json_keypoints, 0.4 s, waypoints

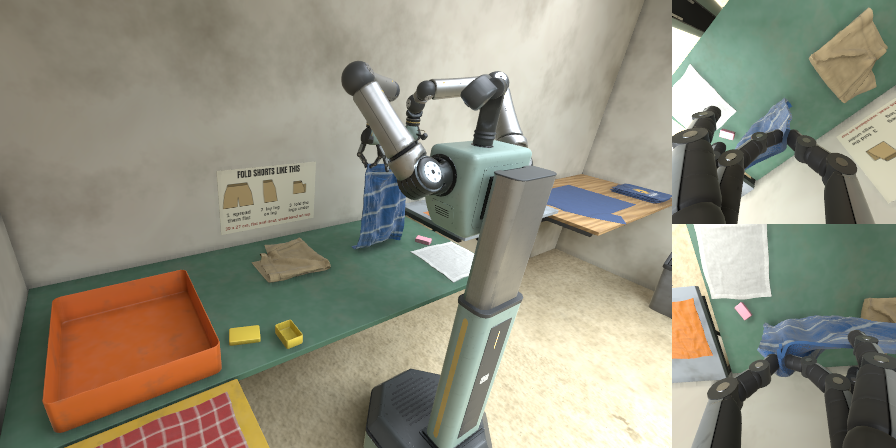R 470 -97 453, 0 -1 -100, 1 100 -1, 2, tips 0 -13 143, 23 78 145, 0 7 143, -23 83 144. L 472 113 448, 0 1 -100, 72 69 1, 0, tips 0 10 144, 23 -77 146, 0 -8 145, -23 -77 145. Base. Camera -651 1030 830, 75 -52 -42, -54 -84 7
{"right": {"points": [469.9, -96.5, 572.9, 470.2, -108.2, 452.9, 470.4, -86.2, 452.8], "thumb": [0.0, -12.9, 143.3], "index": [23.0, 78.1, 144.8], "middle": [0.0, 6.9, 142.9], "ring": [-23.0, 83.2, 143.6]}, "left": {"points": [471.1, 111.6, 568.2, 478.9, 120.0, 448.4, 464.4, 106.0, 448.1], "thumb": [0.0, 10.2, 143.7], "index": [23.0, -77.5, 145.5], "middle": [0.0, -7.6, 144.6], "ring": [-23.0, -77.1, 145.5]}, "base": [0.0, 0.0, 0.000]}

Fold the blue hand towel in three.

{"right": {"points": [469.9, -96.4, 612.0, 470.2, -107.1, 492.1, 470.4, -87.1, 492.0], "thumb": [0.0, 6.6, 133.8], "index": [23.0, 78.1, 144.6], "middle": [0.0, -18.4, 128.4], "ring": [-23.0, 87.9, 139.7]}, "left": {"points": [470.8, 111.7, 607.5, 478.6, 120.1, 487.7, 464.2, 106.2, 487.4], "thumb": [0.0, 1.4, 139.7], "index": [23.0, -77.4, 145.7], "middle": [0.0, 4.9, 138.8], "ring": [-23.0, -77.2, 145.6]}, "base": [0.0, 0.1, 0.000]}
